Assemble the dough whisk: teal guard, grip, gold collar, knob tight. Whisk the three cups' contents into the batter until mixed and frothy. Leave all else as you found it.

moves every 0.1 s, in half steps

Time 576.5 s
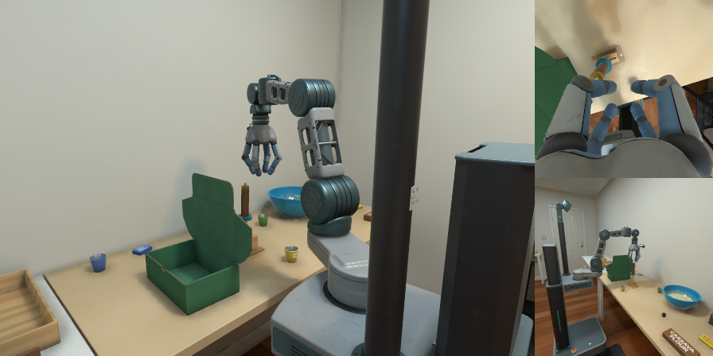C511 R498546527502600501594498466041t500470658i530500657m500530657r470500657e536489468

B465502432
R503512500 B464503430
B465502433
B468502441
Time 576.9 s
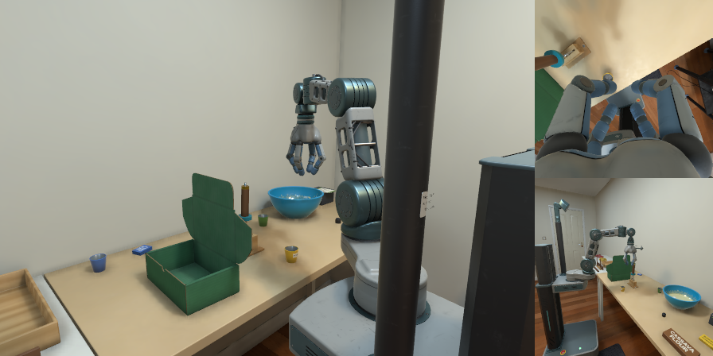C511 R537546526502600501584499446041t500470658i530500657m500530657r470500657e561489460

B473502451
R489516503499498501500 B480501463
B488501480
R482518505 B497500493
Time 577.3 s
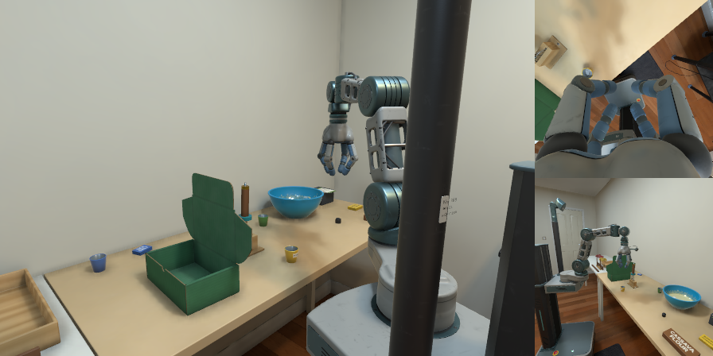C511 R560545521501600500578499437041t500470658i530500657m500530657r470500657e573489454

R479518505 B506500490
R475514507 B514500478
R478510510499500499500e510492474 B522500461
R489502509e521492471 B529499448
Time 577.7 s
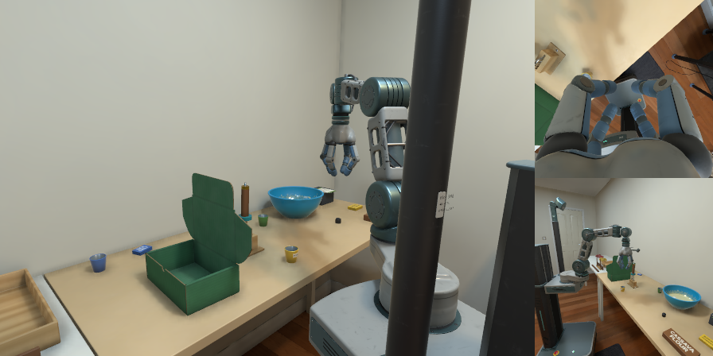C511 R562547527501600500574499433041t500470658i530500657m500530657r470500657e572490461

R510496507e523492469 B534498437
R520494505e513492468 B538498431
Re504492471 B542497427
B544497424
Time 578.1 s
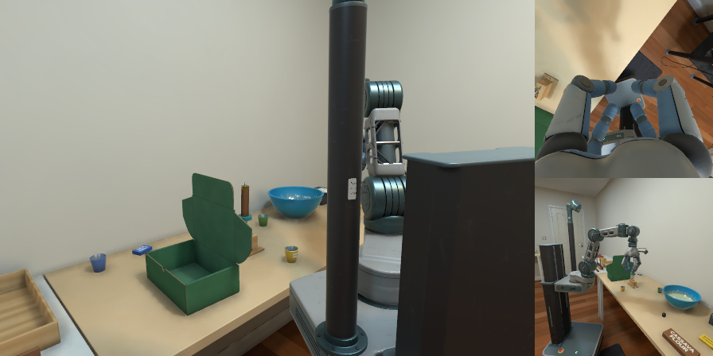C511 R584545544503600500560498420040t500470658i530500657m500530657r470500657e586489474

R528514493 B543497423
R504522498 B542497428
R493526502 B539497433
B534498438
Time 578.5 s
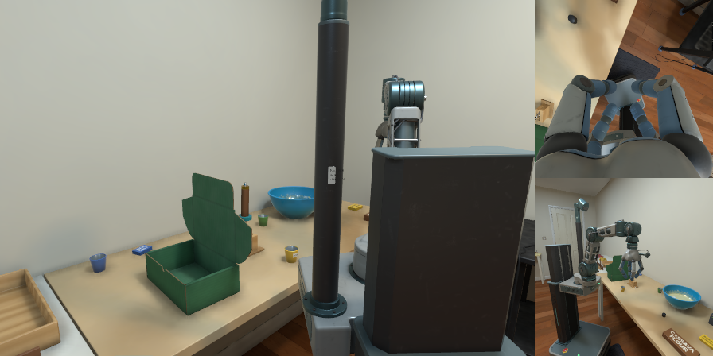C511 R621544550500600501540501408040t500470658i530500657m500530657r470500657e600489488

B529498449
R460504520 B523499465
R500494500 B514499477
R511494502 B505500490
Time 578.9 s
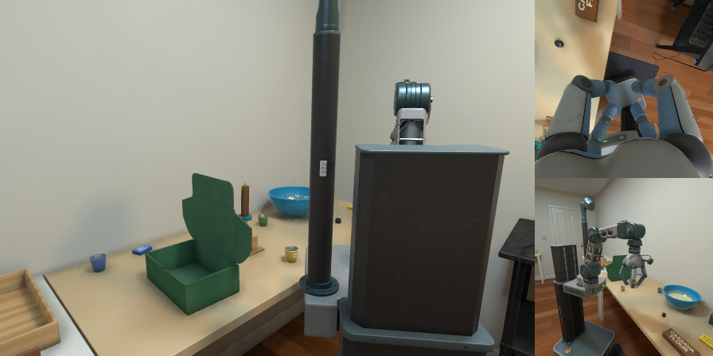C511 R634547558500600500529500404040t500470658i530500657m500530657r470500657e607490497

R493494507
hold
R504504504500500500500
hold
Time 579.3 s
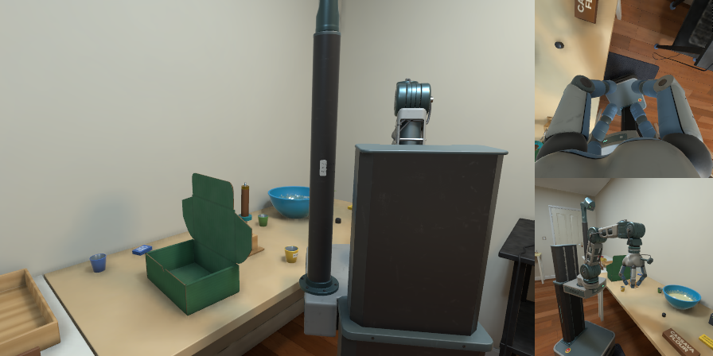C511 R633546558500600500529500404040t500470658i530500657m500530657r470500657e607490497

hold
R502498504
hold
hold
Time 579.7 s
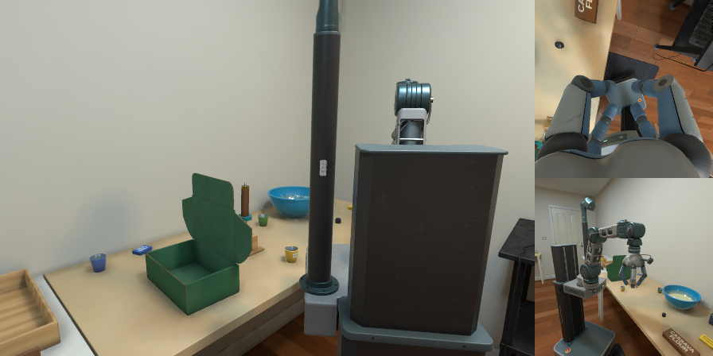C511 R633546558500600500529500404040t500470658i530500657m500530657r470500657e607490497

hold
R484510521500484500500t500497500i503500500m500503500r497500500
R465522538500466500500
R443536559500440500500t500497500
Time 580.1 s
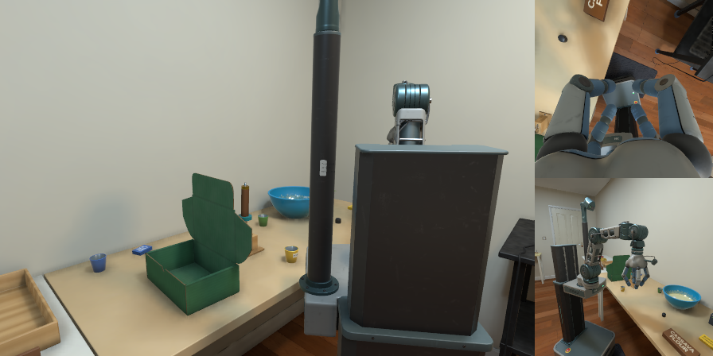C511 R628549562501600500544500410045t500468658i532500657m500532657r468500657e606490498

R432546571500420500500
R428552575500404500500
R430556574500394500500
R432558568499390501500e488512519
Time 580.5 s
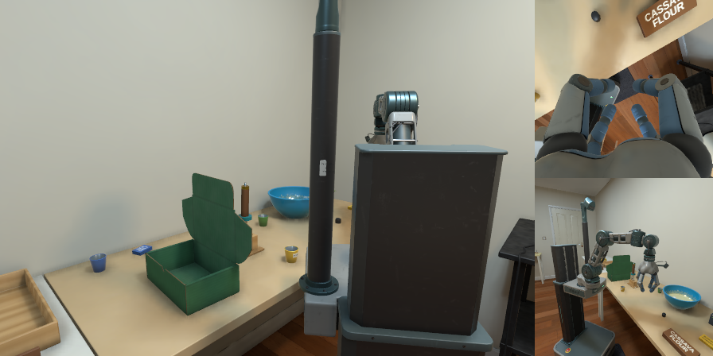C511 R613560577501600500592499461047t500467658i533500657m500533657r467500657e602494509

R436558564500392500500
R441558562501392501500
R442558561501390501500
R445562561500390500500
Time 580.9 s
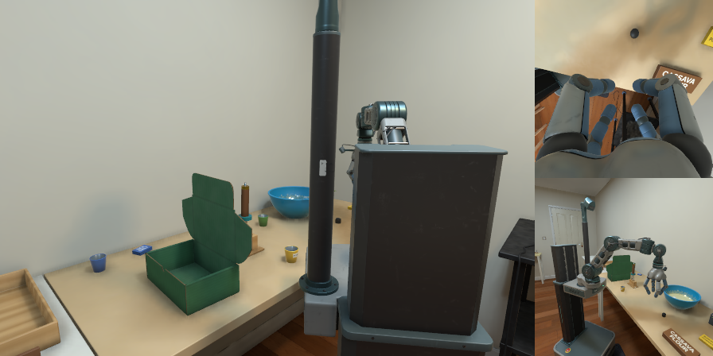C511 R600572588500600500593500538047t500467658i533500657m500533657r467500657e599502520

R445564561500390500500
R445568561500392500500
R445574561501392501500
R448586560501392501500
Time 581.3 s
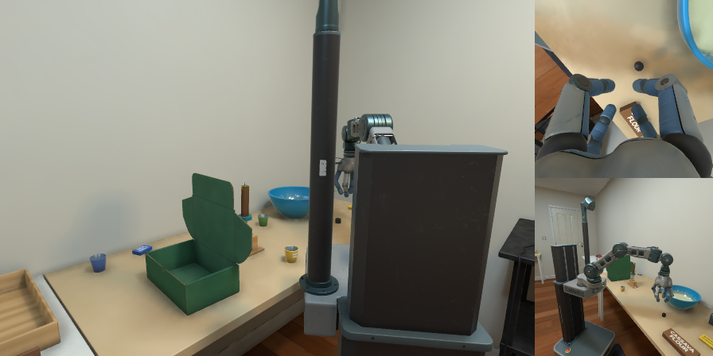C511 R588586599500600500538500592047t500467658i533500657m500533657r467500657e592512531

R452594559500394500500e477544525
R463596547500410500500
R479592532500432500500
R494574519501462501500
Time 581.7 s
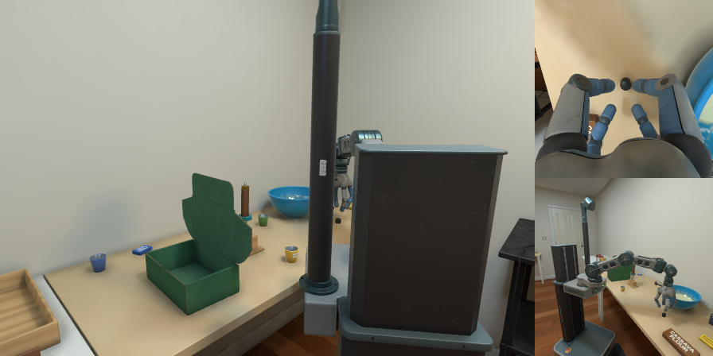C511 R582605606500600499481501598047t500467658i533500657m500533657r467500657e588526540

R498552511
R500528508
R500512508
hold
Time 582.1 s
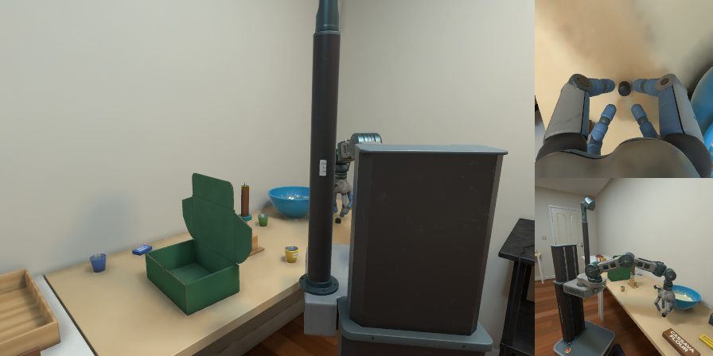C511 R582610606500600500479500598047t500467658i533500657m500533657r467500657e588529541

hold
R502514510
R501528511
R499540513
R501542511
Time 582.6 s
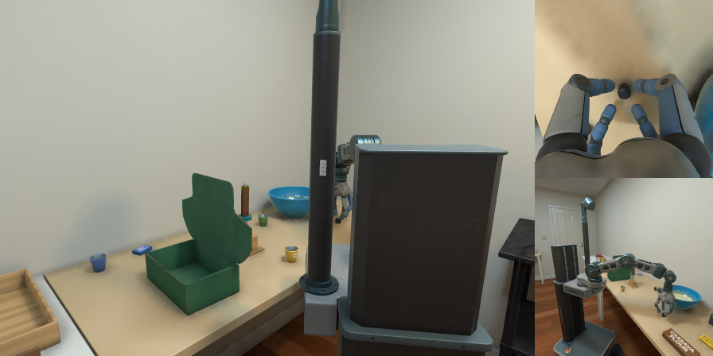C511 R582614607500600500479500598047t500467658i533500657m500533657r467500657e588531542

R500538508
R500528508
R500516508
hold
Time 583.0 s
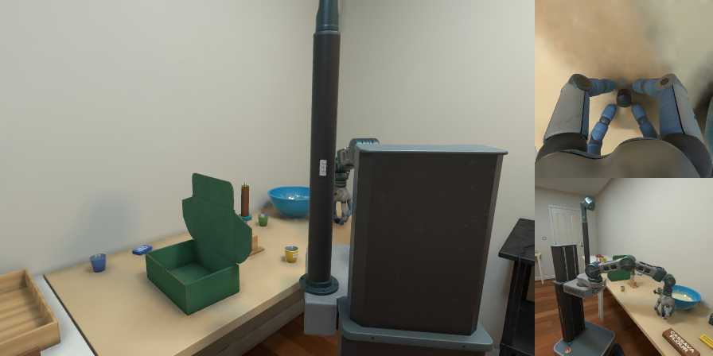C511 R582620607500600500479500598047t500467658i533500657m500533657r467500657e587534543

Rt500506500i494500500m500494500r506500500
Rt500512500i488500500m500488500r512500500
Rt500513500i488500500m500488500r512500500
Rt500503499i497500499m500497499r503500499
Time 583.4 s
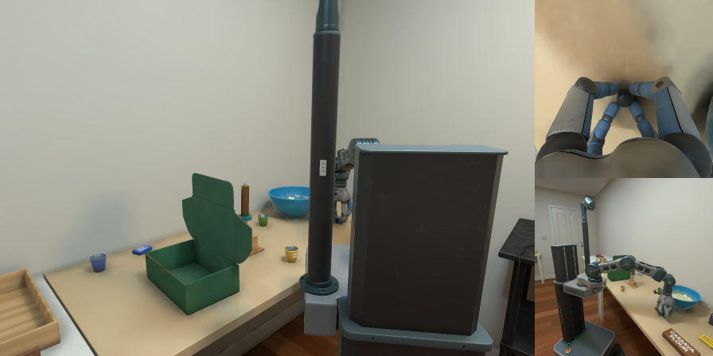C511 R582619607500600500479500598027t500477658i524500658m500524658r476500657e587534543

Rt500506498i491500497m500492497r508500497
Rt500509496i486500494m500486494r513500494
R499502510t500511496i484500494m500484494r515500494
R499490510i486500494m500486494
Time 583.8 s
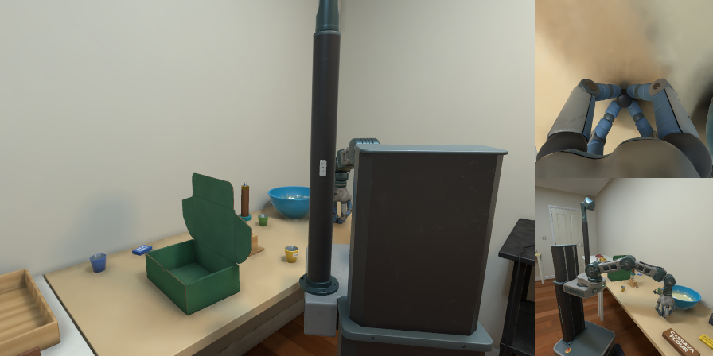C511 R582620607500600500479500598021t500480657i520500657m500520656r480500656e587534543

R500474508
R500458508
R500452508
R500458508
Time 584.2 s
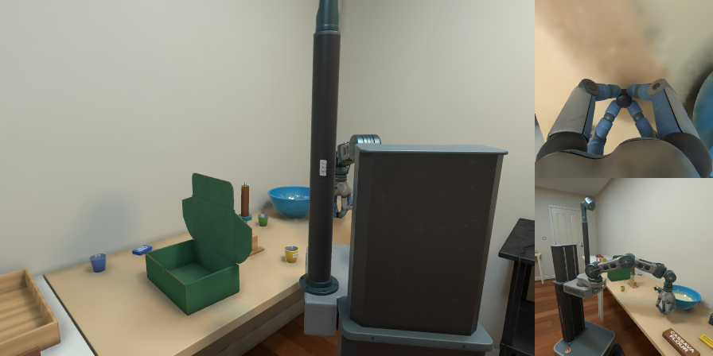C511 R582611607500600500479500598021t500480657i520500657m500520657r480500656e587530542

R500472508
R500488508
hold
hold
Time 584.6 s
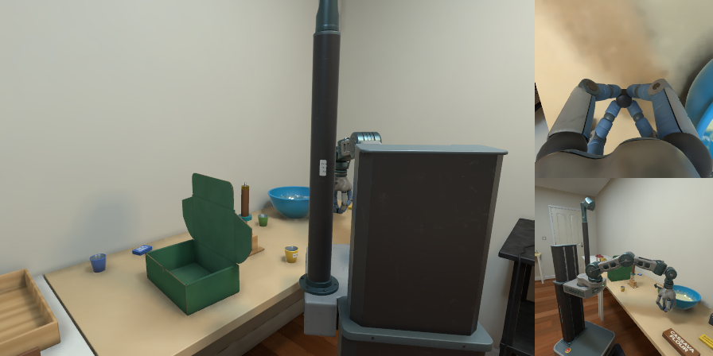C511 R582607607500600500479500598021t500480657i520500657m500520657r480500656e587528541

hold
hold
hold
R498504509
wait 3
R491490483500486500500
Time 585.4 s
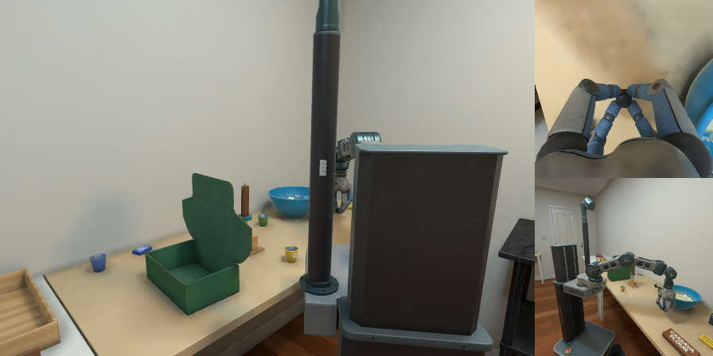C511 R581607607500600500479500598021t500480657i520500657m500520657r480500656e587528542

R478476456500468500500e513424436
R464460427500444500500
R456452409499426499500
R444446398499410499500
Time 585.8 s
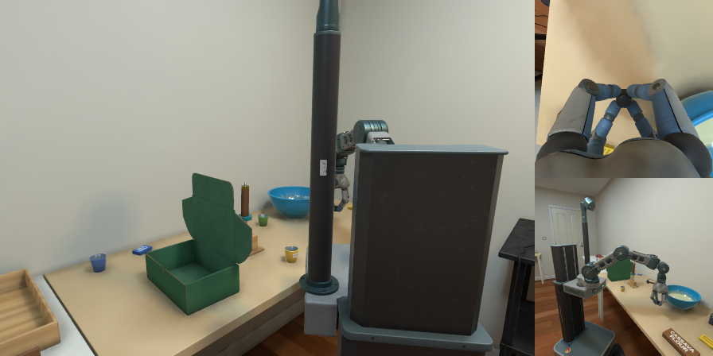C511 R575600593500600501446500584021t500480657i520500657m500520657r480500656e588515529

R440442394497400500500
R436438395497394500500
R429436400497390500500
R422436404497388500500
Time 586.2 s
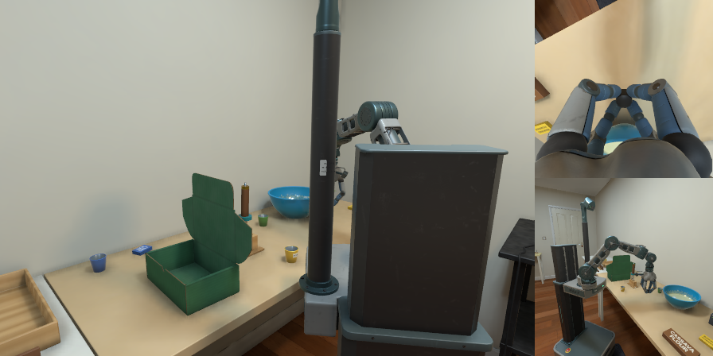C511 R561587570500600501403500525021t500480657i520500657m500520657r480500656e587500511

R421434409496390499500
R417434413496392499500
R410434418497394500500
R405434424497396500500
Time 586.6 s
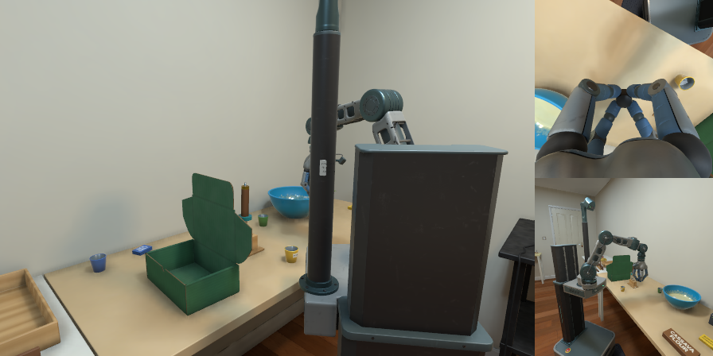C511 R544573551500600501413501450021t500480657i520500657m500520657r480500656e585493498

R400434428497400500500
R396434433497408500500
R395436434497414500500
R391440438499420499500
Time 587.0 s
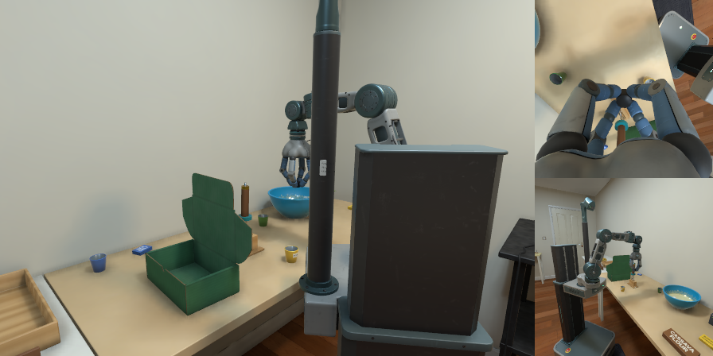C511 R523558536500600500464500407021t500480657i520500657m500520657r480500656e578490494

R387442443500424500500e444502490
R382446449499432501500e432510497
R380450450497438500500
R375460453497446500500e401524499
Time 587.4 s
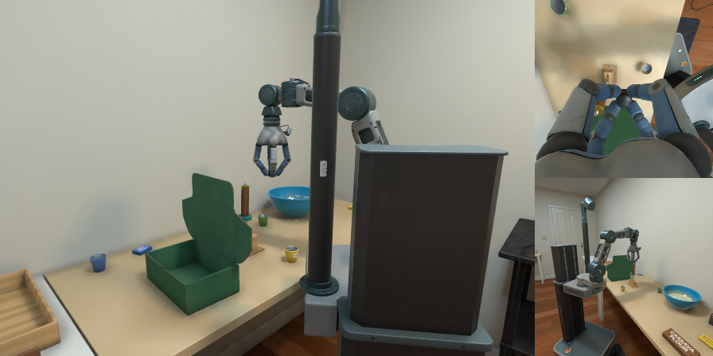C511 R500546525501600501515501401021t500480657i520500657m500520657r480500656e563492495

R375472456496452502500
R397498471499464501500
R419520482499474501500
R450538492499484501500
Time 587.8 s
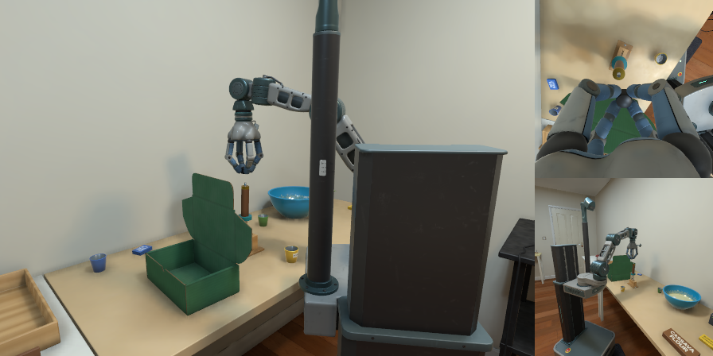C511 R478544517501600500542500409021t500480657i520500657m500520657r480500656e543498497

R482544499499492501500
R499532504
hold
R500506503
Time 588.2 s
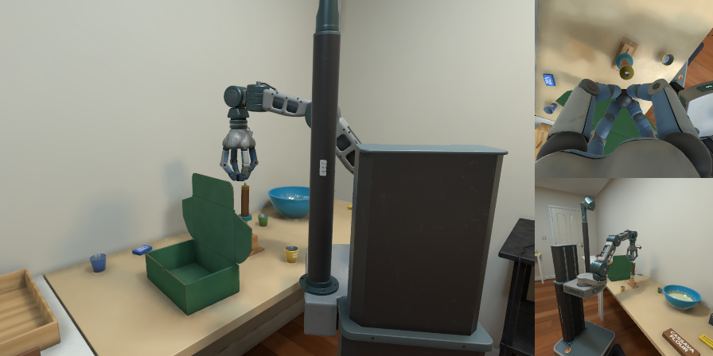C511 R475549516500600500545500411021t500480657i520500657m500520657r480500656e542500496

hold
hold
R499504504500500500500
hold
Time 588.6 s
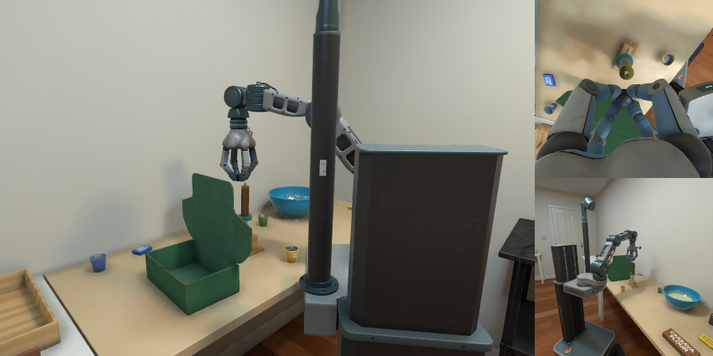C511 R475550516501600500545500411021t500480657i520500657m500520657r480500656e542500496

R503504508
R506504517
R511504526
R513504531
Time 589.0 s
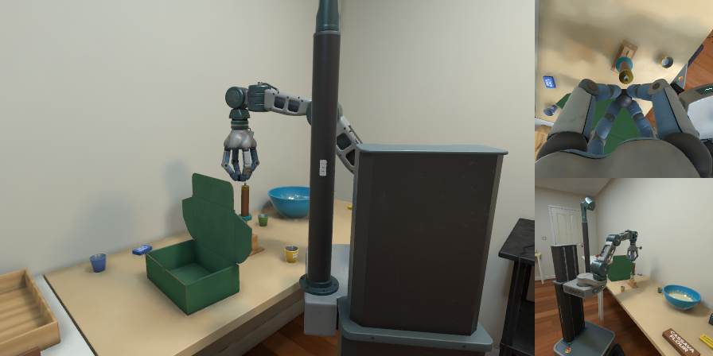C511 R477550519501600501545500411021t500480657i520500657m500520657r480500656e543499497

R516504530
R513504528
R507508520t500508497i486500493m500485493
R502510510
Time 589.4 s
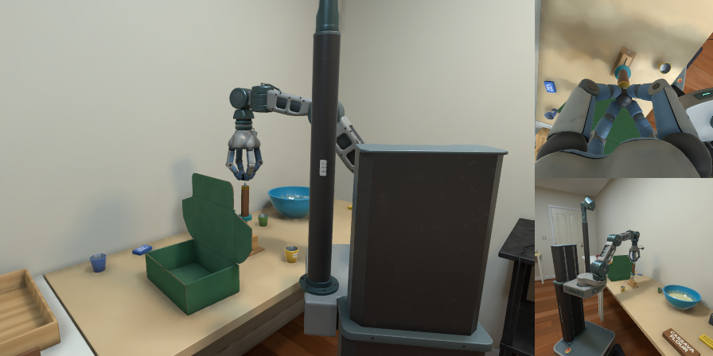C511 R479551524501600501545500411021t500480657i520500657m500520657r480500656e544499499

R500508506
hold
hold
Rt500508496m500486493r511500495
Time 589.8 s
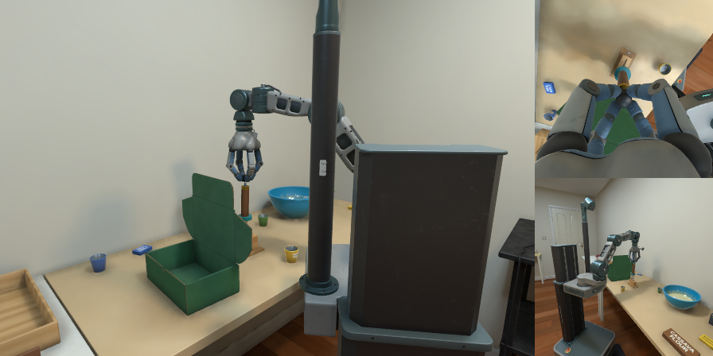C511 R479552524501600501545500411021t500480657i520500657m500520657r480500656e545499499

hold
R499500501
hold
hold
hold
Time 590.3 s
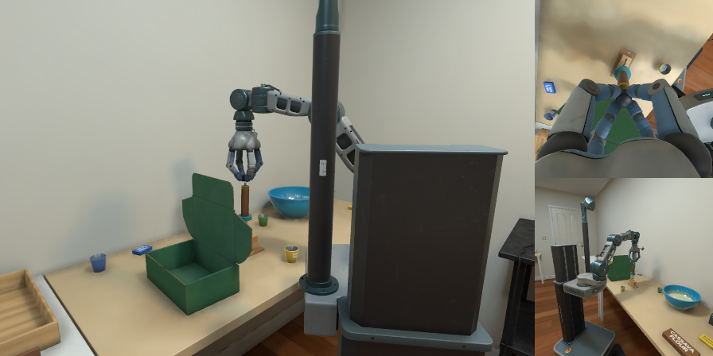C511 R479551524501600501545501411021t500480657i520500657m500520657r480500656e545499499

R497506503
R497510503e504502493
R497510503e505504494
R500508503e505502494
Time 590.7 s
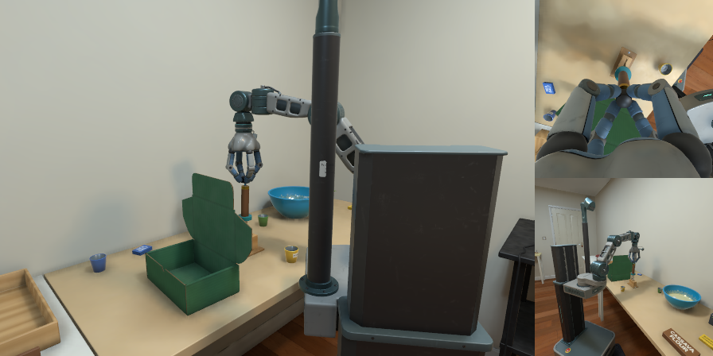C511 R479553524501600501545501411021t500480657i520500657m500520657r480500656e545500499

R500506503e505498494
R500506503e504498493
R497506503e502496491
Re501496490
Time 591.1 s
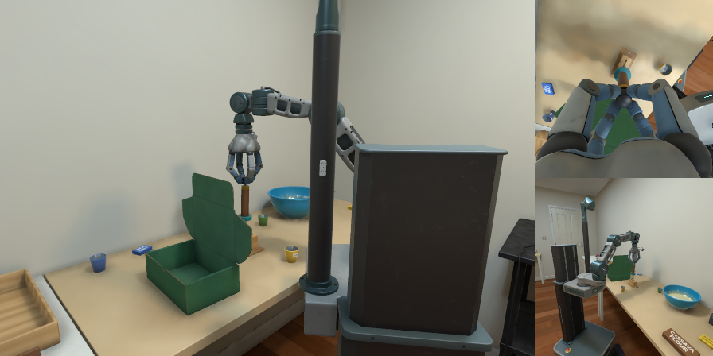C511 R479554524501600501545501411021t500480657i520500657m500520657r480500656e545500499

R499504504
Re503486494
R499502504
hold
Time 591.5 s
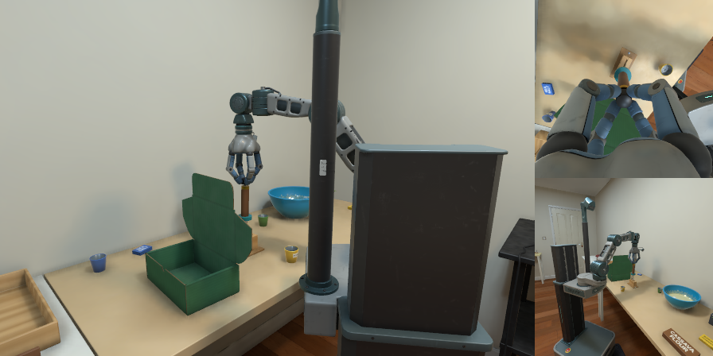C511 R479554524501600501545501411021t500480657i520500657m500520657r480500656e545499499

hold
hold
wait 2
R500504503
hold
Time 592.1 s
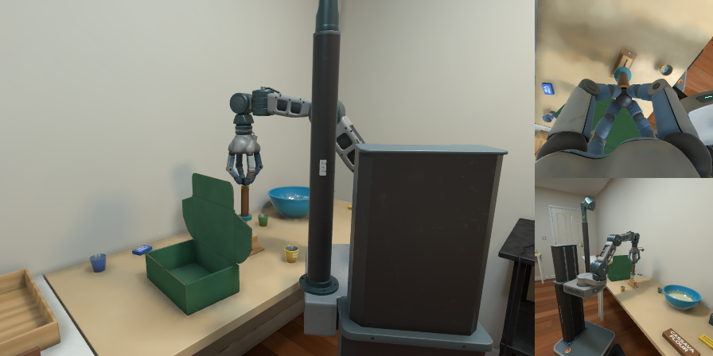C511 R479555524501600501545501411021t500480657i520500657m500520657r480500656e545499499

hold
hold
hold
R496500502
R493500502
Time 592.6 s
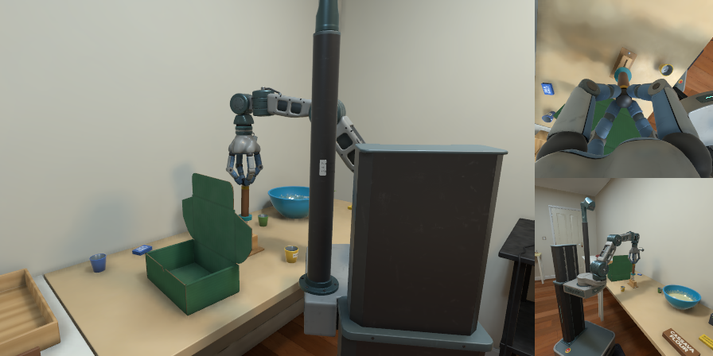C511 R479555524501600501545501411021t500480657i520500657m500520657r480500656e545499499

R492502500
R492504500
R494510500496524502500
R496508502496568502500
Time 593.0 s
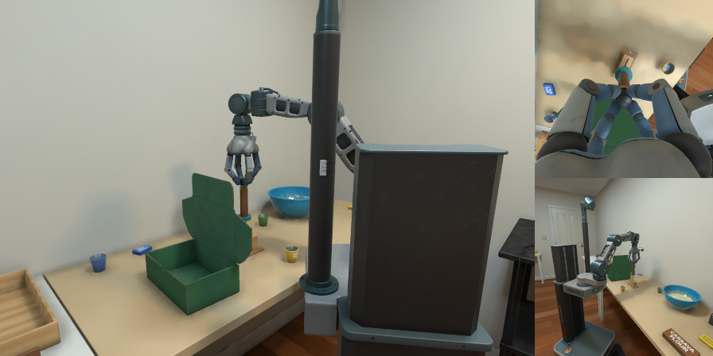C511 R478555523501600501540501408020t500480657i520500657m500520657r480500656e544500499

R499506501496602502500
R500506503497616503500
R501506501499616501500
R499508501500616500500
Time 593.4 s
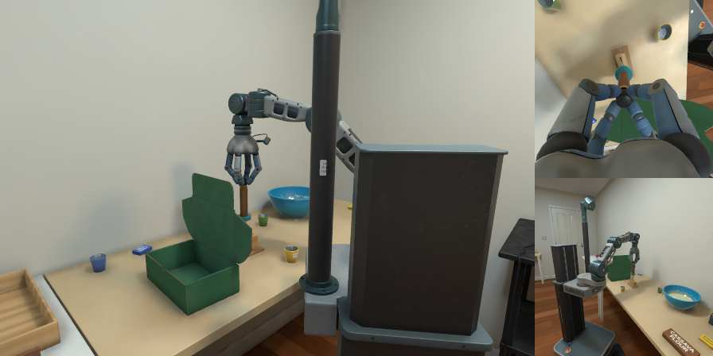C511 R478555523500600500464500407020t500480657i520500657m500520657r480500656e542504498

R499510501500614500500
R500512500500614500500
R500514500500614500500
R500512500500616497500
